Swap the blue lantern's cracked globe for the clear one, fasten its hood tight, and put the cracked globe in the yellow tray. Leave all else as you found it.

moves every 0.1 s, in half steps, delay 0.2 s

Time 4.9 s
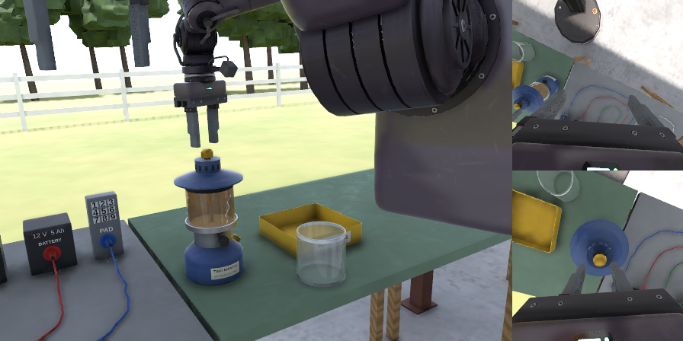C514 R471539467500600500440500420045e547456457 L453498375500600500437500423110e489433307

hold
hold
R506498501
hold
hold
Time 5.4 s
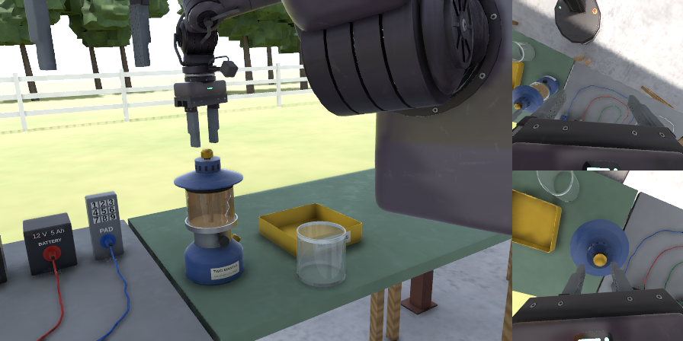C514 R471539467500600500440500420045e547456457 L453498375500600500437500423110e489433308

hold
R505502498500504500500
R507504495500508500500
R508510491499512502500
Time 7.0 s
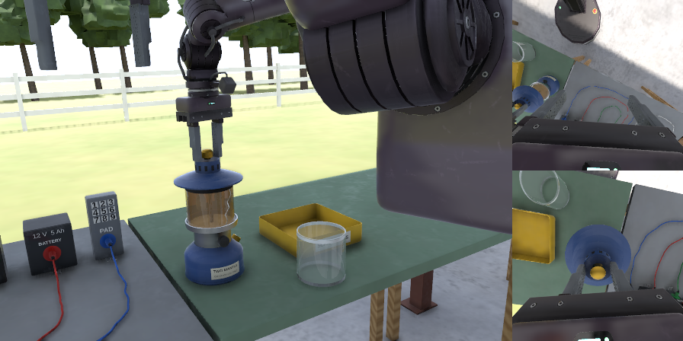C514 R472546465499600500428500430043e547461462 L454498375500600500437500423110e489433308

hold
R506514501
R506520501
R504522500500490500500
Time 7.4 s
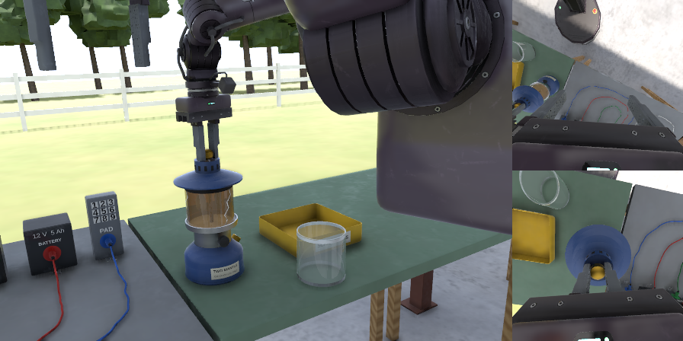C514 R472546465499600500428500430023e547461462 L453498375500600500437500423110e489433308

R504522500500474500500
R504522500500456500500
R504522500500440500500
R504522500500426500500
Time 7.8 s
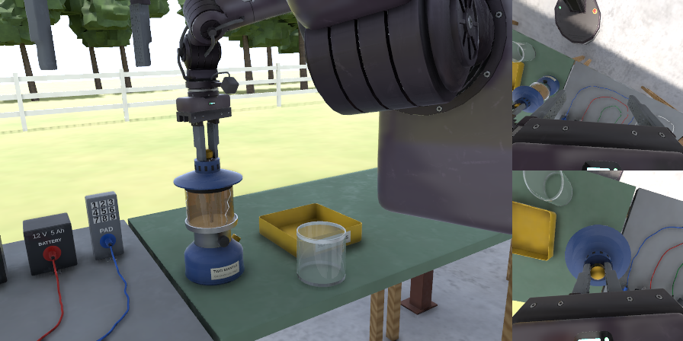C514 R472546465499600500437500423023e546461462 L454498375500600500437500423110e489433308

R504522500500414500500
R504522500498404499500e496508503
R504520500498394499500e495514504
R505520498501390498500e495510502
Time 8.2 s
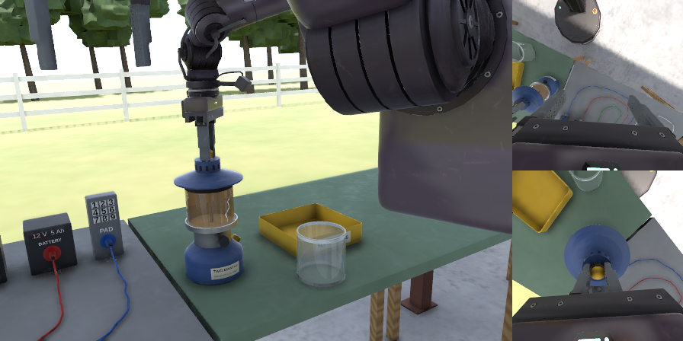C514 R472546465499600500488500401023e547458460 L454498375500600500437500423110e489433308

R505518498501390498500e494508499
R505516498499390497500e493510501
R505516498499390497500e494508499
R506516497499390497500e492506498
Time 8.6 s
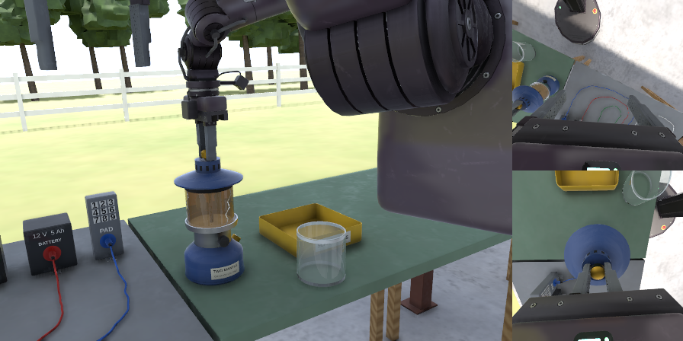C514 R472546465499600500555500417023e547459460 L454498375500600500437500423110e489433308

R506516497499390497500e492508498
R506516497499390497500e494510499
R506516497501390498500e492508498
R506516497501390498500e492508498
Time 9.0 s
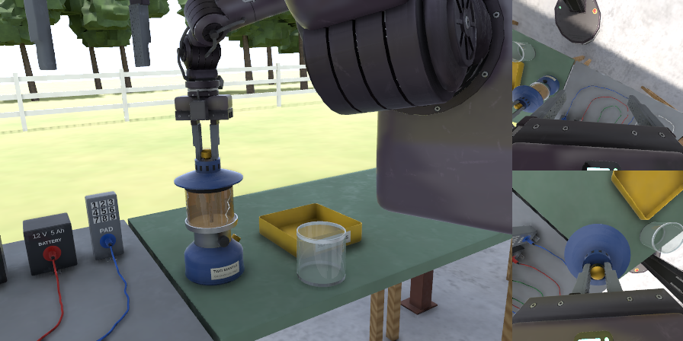C514 R472546465500600500600500493023e547458460 L453498375500600500437500423110e489433308

R508516498499390497500e494508499
R508516498499390497500e494508499
R508514498499390497500e494508499
R508514498499390497500e493512501
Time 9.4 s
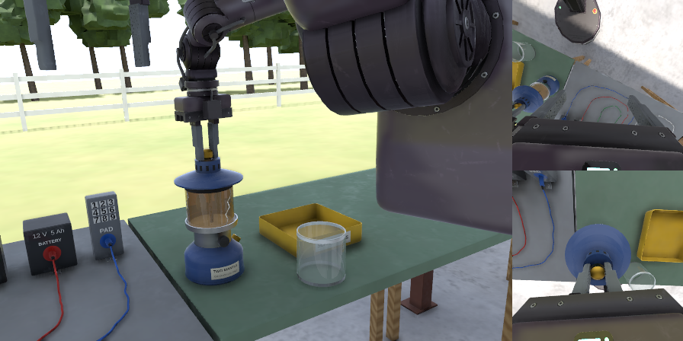C514 R472546465500600500580500560023e547458460 L453498375500600500437500423110e489433308

R510514499501390498500e495510502
R510514499501390498500e494506499
R510514499499390497500e493508501
R510514499499390497500e493510501
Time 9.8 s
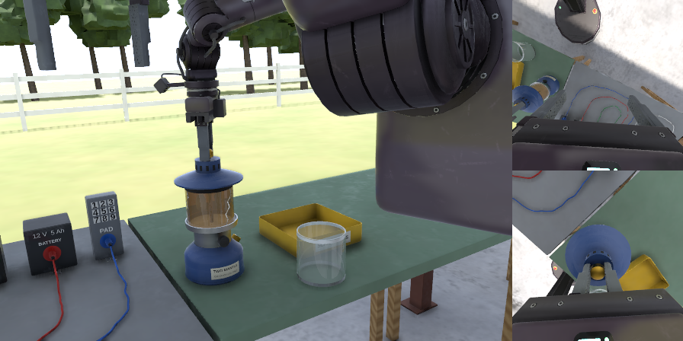C514 R472546465499600500500500600023e547458460 L453498375500600500437500423110e489433308

R509514500501390498500e494508499
R509514500501390498500e494508499
R509514500501392498500e493508501
R509514500501392498500e493502496
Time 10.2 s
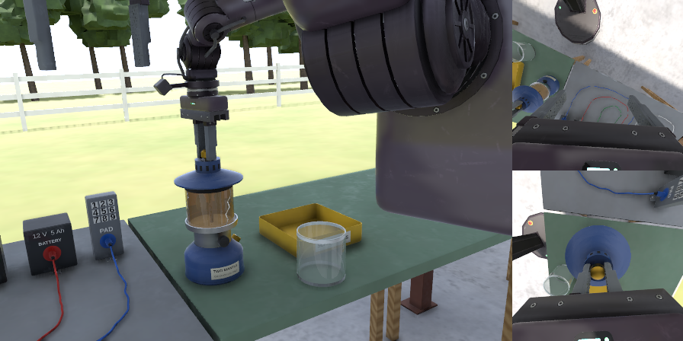C514 R472546465499600500427499568023e547458460 L453498375500600500437500423110e489433308

R508514502501390498500
R508514502501414498500
R508514502501458498500
hold
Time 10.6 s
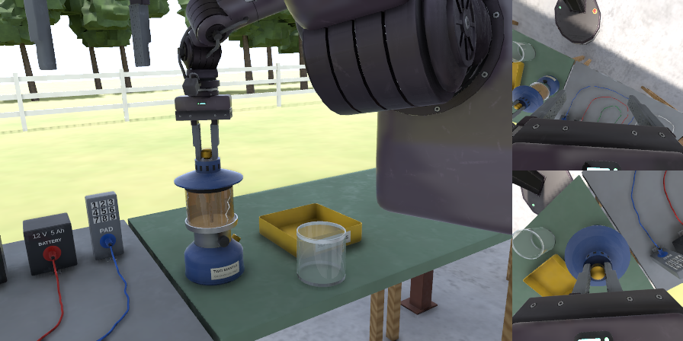C514 R472546464499600500400499496023e547456459 L454498375500600500437500423110e489433308

hold
hold
R508514502501498498511
hold
hold
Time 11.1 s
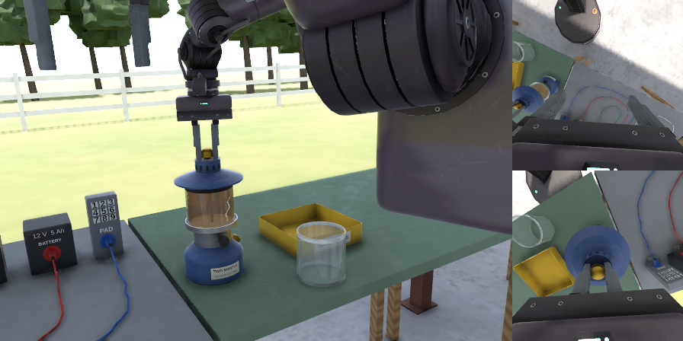C514 R472546464499600500401499486023e547455458 L453498375500600500437500423110e489433308

hold
R510514503
hold
R511512504500520500500
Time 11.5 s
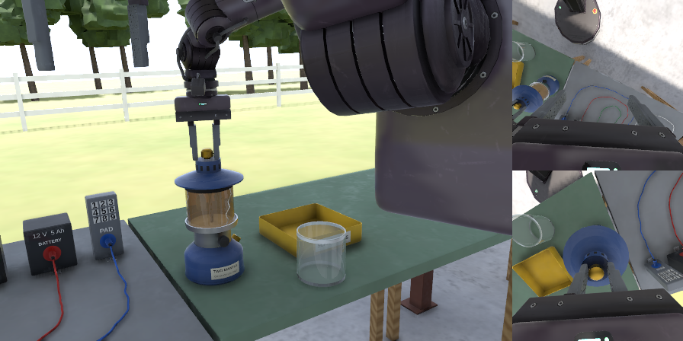C514 R471546464499600500401499485033e547455458 L453499375500600500437500422110e489433308

R510512503500552500500
R509510500500580500500
R505510498500600500500
R502510497502610501500
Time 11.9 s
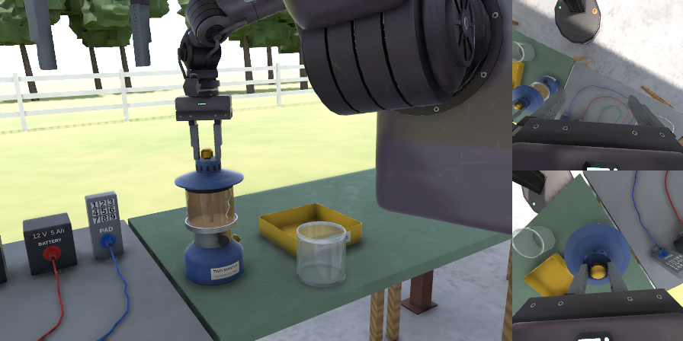C514 R472546465500600500401500511034e547456459 L454498375500600500437500423110e489433308

R502510497500612500500
R502510497500610500500
R501510498500612500500e492516502
R502510501500612500500e495504497
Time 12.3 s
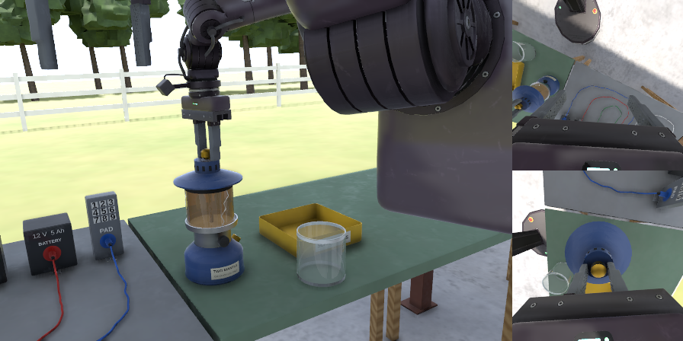C514 R473546465500600500432500573034e547461462 L454498375500600500437500423110e489433308

R503510502500612500500e495502497
R505510503501612498500e493512501
R506510501501612498500e493512501
R506510501501612498500e495506497
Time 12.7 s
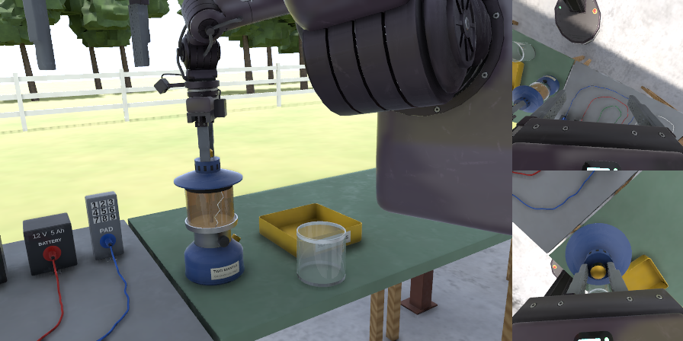C514 R472546465500600500519500598034e546462463 L453498375500600500437500422110e489433308

R503510502501612498500e493506496
R503510502501612498500e495506497
R503510502501612498500e495504497
R505510503501612498500e496508500
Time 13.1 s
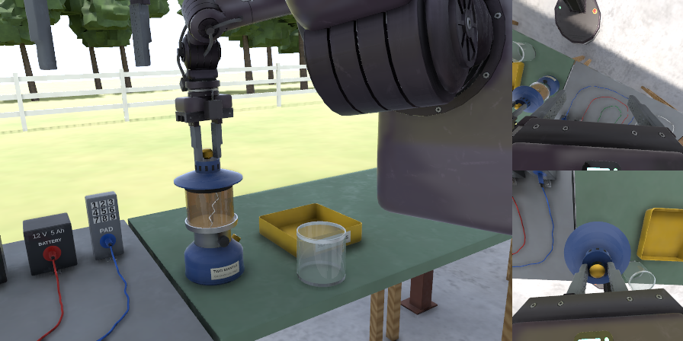C514 R472546464500600500580500560034e546463463 L454498375500600500437500423110e489433308

R505510503500612500500e495508502
R505510503498612499500e496506500
R504510500498610499500e495504497
R505510498500612500500e495510502
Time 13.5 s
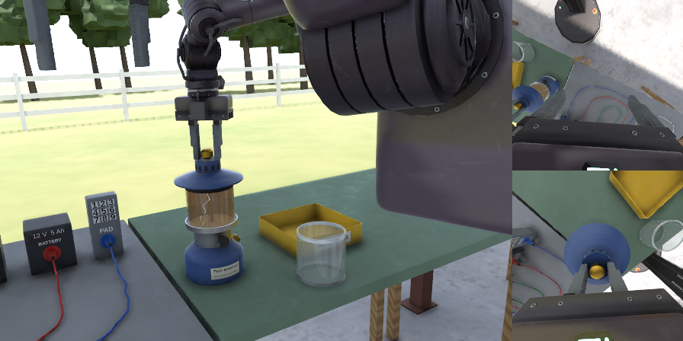C514 R472546465500600500596500471034e547463463 L453498375500600500437500423110e489433308

R507510499501612498500e496510503
R504510500500610500500e496506500
R504510500500612500500e497504498
R504510500500612500500e496508500
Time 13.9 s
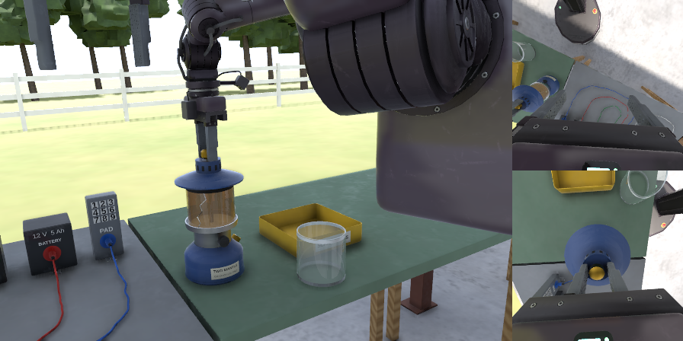C514 R472546465500600500542500409034e547463463 L453498375500600500437500423110e489433308

R503510499500610500500e495510502
R502510501500604500500e495512504
R503510499500594500500e496518507
R504510500500568500478
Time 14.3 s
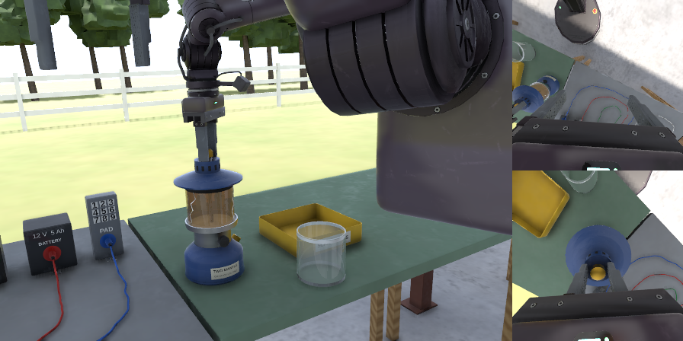C514 R472546465500600500462500408034e547463463 L453498375500600500437500423110e489433308

R503510502500532500500
hold
hold
hold
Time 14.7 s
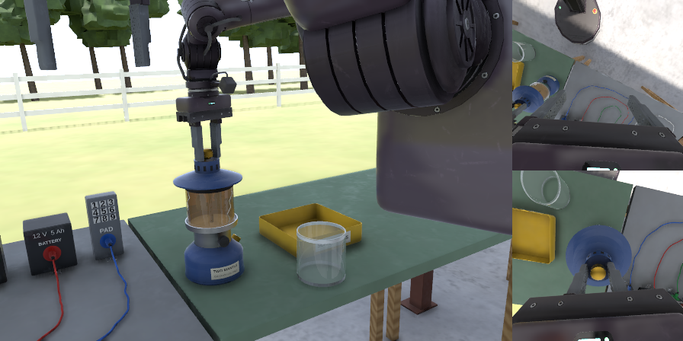C514 R472546465500600500429500430030e546465464 L453498375500600500437500423110e489433308

hold
R503510502500482500500
R503510502500448500500
R503510502500418500500
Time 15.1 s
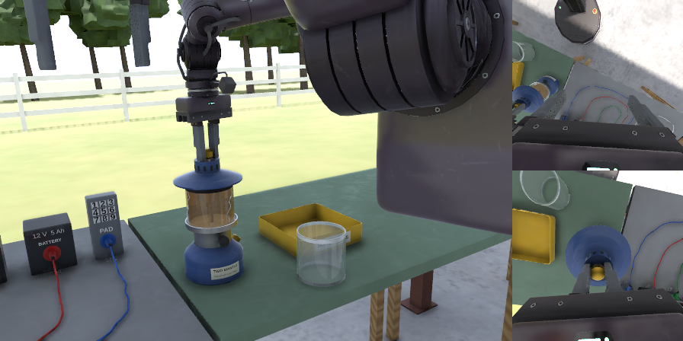C514 R472546464500600500430500429023e546465464 L453498375500600500437500423110e489433308

R503510502500398500500e501482487
R504508500500390500500e499476481
R503508499500386500500
R503508499500386500500e496494491
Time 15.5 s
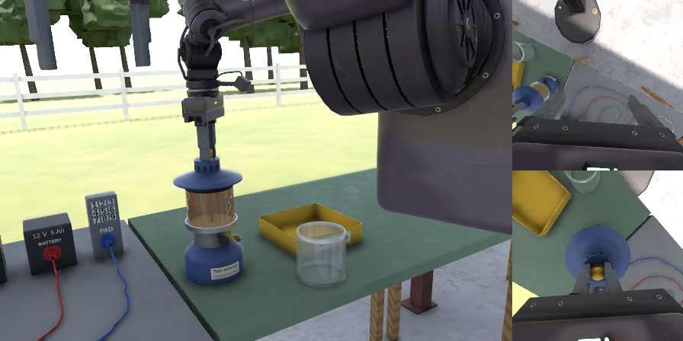C514 R472546465500600500475500403023e547462463 L454498375500600500437500423110e489433308

R504508497500386500500e495504497
R504508497498386499500e495504497
R504508497498386499500e493502496
R505508496500386500500e493504496
